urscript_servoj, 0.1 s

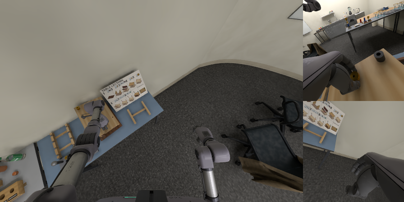R joints -35 8 138 0 -70 0, 272 -305 354, -6 -12 -99, 99 8 -7, 40, tips 15 19 124, 23 74 125, 5 74 125, -11 40 66, -27 38 59. L joints 28 16 37 23 -104 -143, 356 417 186, -16 20 -97, 69 72 3, 22, tips 16 -28 124, 22 -66 125, 5 -64 125, -12 -43 56, -28 -40 51. Torso joints 765. Base. Head 0 67. Camera 218 0 1074, 39 0 -92, 0 -100 0
servoj([-0.6086, 0.1454, 2.4064, 0.0052, -1.2203, -0.0019]) # right
rq_move(149) # right
set_thumb([0.015, 0.019, 0.124]) # right
set_index([0.023, 0.074, 0.125]) # right
set_middle([0.005, 0.074, 0.125]) # right
set_ring([-0.011, 0.040, 0.066]) # right
set_little([-0.027, 0.038, 0.059]) # right
servoj([0.4916, 0.2706, 0.6537, 0.4096, -1.8108, -2.4894]) # left
rq_move(197) # left
set_thumb([0.016, -0.028, 0.124]) # left
set_index([0.022, -0.066, 0.125]) # left
set_middle([0.005, -0.064, 0.125]) # left
set_ring([-0.012, -0.043, 0.056]) # left
set_little([-0.028, -0.040, 0.051]) # left
set_torso([0.765])
set_base([0.000, 0.000, 0.0000])
set_head([-0.0003, 1.1685])

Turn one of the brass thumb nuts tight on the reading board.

rq_move(148) # right
servoj([0.4888, 0.2721, 0.6602, 0.4139, -1.8136, -2.4727]) # left
rq_move(236) # left
set_thumb([0.016, -0.034, 0.123]) # left
set_index([0.022, -0.062, 0.124]) # left
set_middle([0.005, -0.061, 0.124]) # left
set_ring([-0.012, -0.044, 0.056]) # left
set_little([-0.027, -0.039, 0.051]) # left
set_base([0.000, 0.000, 0.0003])
set_head([0.0015, 1.1686])
